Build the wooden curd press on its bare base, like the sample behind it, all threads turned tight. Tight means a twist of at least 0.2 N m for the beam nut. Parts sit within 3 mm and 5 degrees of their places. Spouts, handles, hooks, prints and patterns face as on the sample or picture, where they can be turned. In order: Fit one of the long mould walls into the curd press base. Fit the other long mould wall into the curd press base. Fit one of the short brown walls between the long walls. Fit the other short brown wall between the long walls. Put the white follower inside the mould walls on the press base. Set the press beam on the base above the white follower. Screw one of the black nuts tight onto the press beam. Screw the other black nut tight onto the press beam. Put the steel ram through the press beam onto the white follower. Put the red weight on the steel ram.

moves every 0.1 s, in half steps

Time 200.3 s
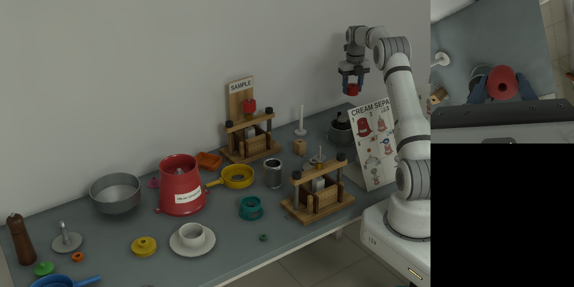C531 R626730711499600501598500522050e628651616

R458448401498486499500
R456450400498486499500
R454450400498486499500
R454448400500486500500
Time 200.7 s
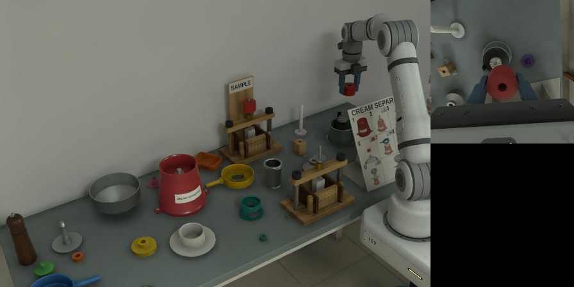C531 R616719688500600500595500532050e625633599

R457448398500486500500
R457450398500488500500
R456450400497488501500
R456450400497486501500
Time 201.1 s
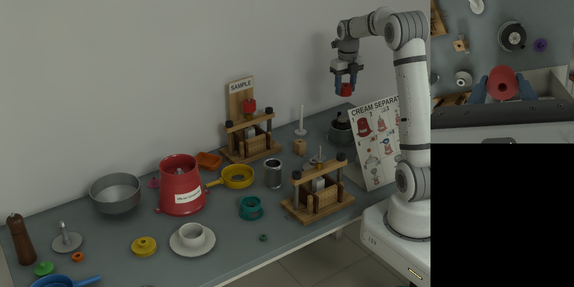C531 R607709668500600500591500541050e623622580

R456450400500486500500
R456448400500486500500
R454448400500486500500
R455452402498486499500
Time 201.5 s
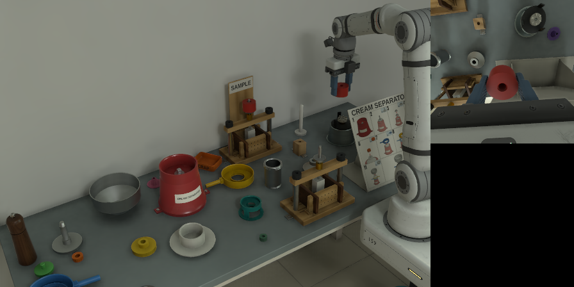C531 R600700650500600501587500549050e624615561

R455466398498486499500
R453480397499486502500
R453496393499486502500
R451502392499486502500
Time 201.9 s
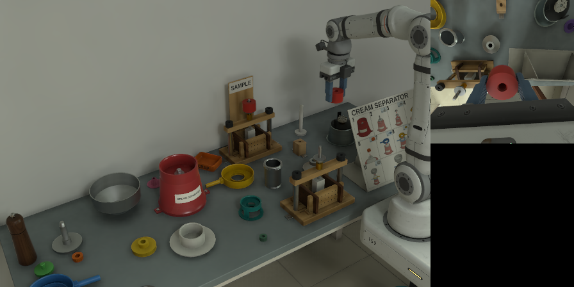C531 R589694627500600501581500558050e628612544

R451508392498486499500
R450508394498484499500
R452510394500484500500
R452512394499486502500
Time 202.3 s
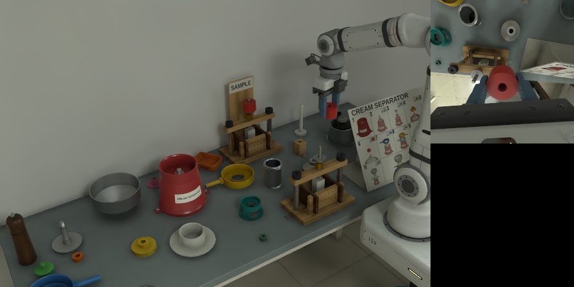C531 R579697605500600501575500566050e635612533

R455528402499488502500
R461544417497488501500
R473550445
R486546474500496500500
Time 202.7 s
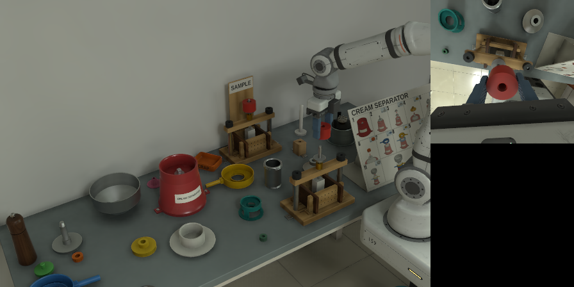C531 R572705587500600500569500572050e639612531

R495528492
R498510499
hold
hold
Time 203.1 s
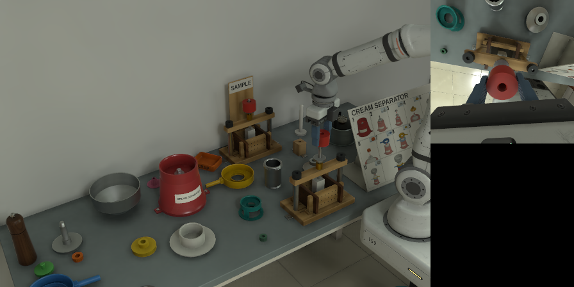C531 R571709587500600500569500572050e638612532

hold
R498504499498500499500
R496510499497500501500
R496516499
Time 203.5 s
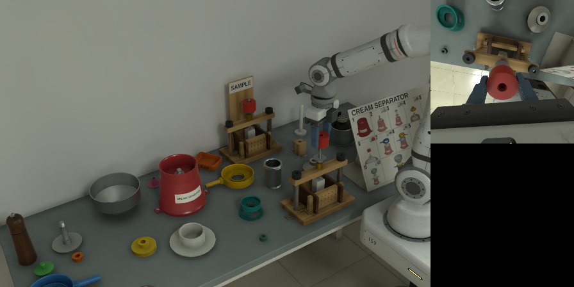C531 R570710586499600499569501572050e637612533

R501516498
R503522499
R500526500
R500532500
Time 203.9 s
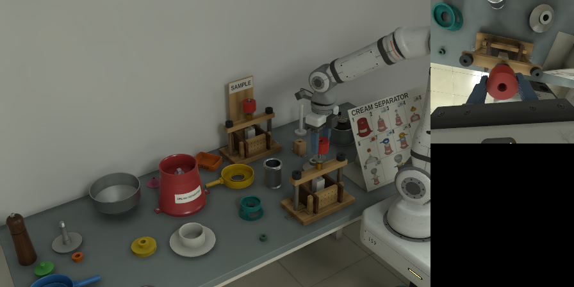C531 R571715586499600499569501572050e635612534

R500534500
R500530500
R500520500
R500508500
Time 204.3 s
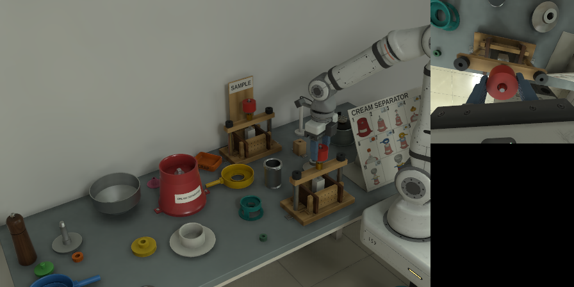C531 R570721586499600499569501572050e632612537

hold
hold
R500500500500500500513
hold
hold
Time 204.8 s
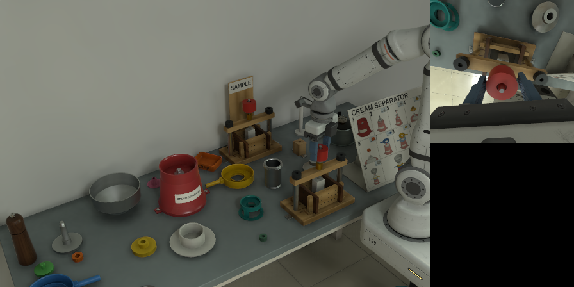C531 R570722586499600499569501572061e632612537

hold
R500496500500500500520
R500476500
R500452500
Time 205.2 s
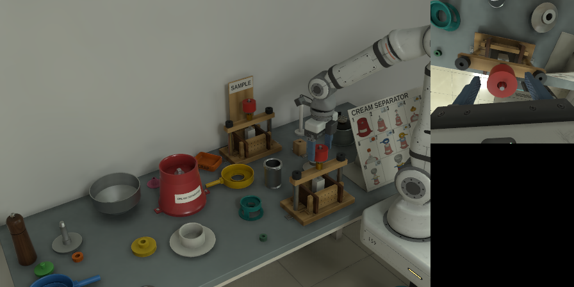C531 R570720586499600499569501572081e632612536

R501424498
R501410498
R500418500
R500440500
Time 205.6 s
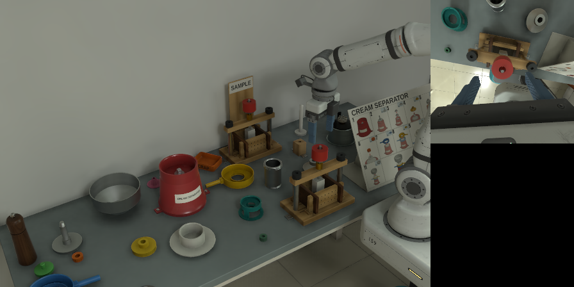C531 R571704586499600500569501572083e639612531

R500470500
R500490500
hold
hold
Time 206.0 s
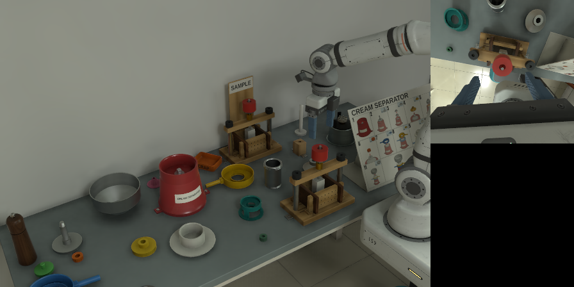C531 R570700586499600499569501572083e640613530

hold
hold
hold
hold
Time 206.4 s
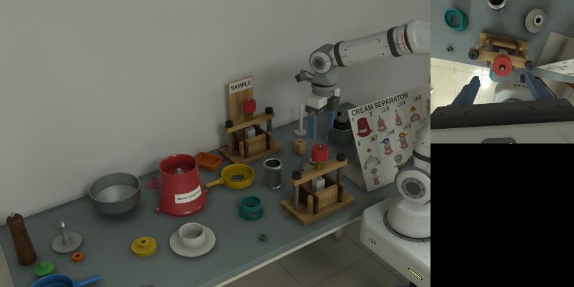C531 R571700586499600499569501572083e640613530

hold
hold
hold
hold
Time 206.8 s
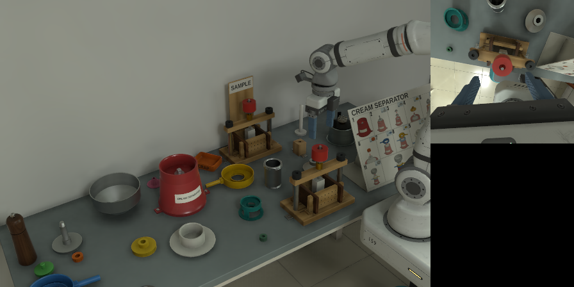C531 R571700586499600499569501572083e640613530

done
